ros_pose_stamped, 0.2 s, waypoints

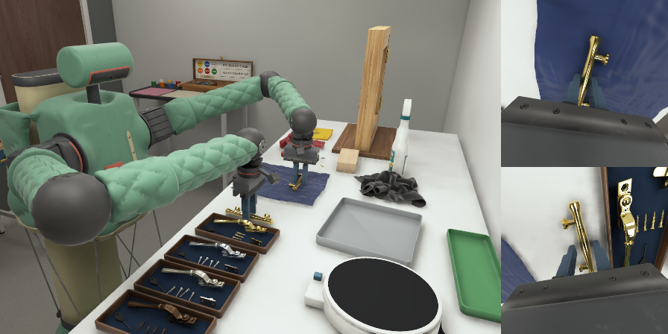R 616 8 21, 0 0 -100, 2 -100 0, 31. L 669 289 20, 0 1 -100, -100 -6 0, 17. Base. Camera 1042 -834 558, -41 82 -39, 89 45 0
right_pose: {position: {x: 0.6159, y: 0.0078, z: 0.0212}, orientation: {x: -1.000, y: -0.009, z: 0.001, w: 0.002}}
right_gripper: {position: 0.0312}
left_pose: {position: {x: 0.6695, y: 0.2888, z: 0.0198}, orientation: {x: -0.728, y: 0.685, z: 0.002, w: 0.004}}
left_gripper: {position: 0.0172}
base: {forward: 0.0000, left: 0.0000, turn_left: 0.000}

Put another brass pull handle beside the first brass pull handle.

right_pose: {position: {x: 0.6156, y: 0.0074, z: 0.0175}, orientation: {x: -1.000, y: -0.009, z: -0.002, w: -0.001}}
left_pose: {position: {x: 0.6693, y: 0.2884, z: 0.0165}, orientation: {x: -0.728, y: 0.685, z: 0.002, w: 0.004}}
left_gripper: {position: 0.0087}
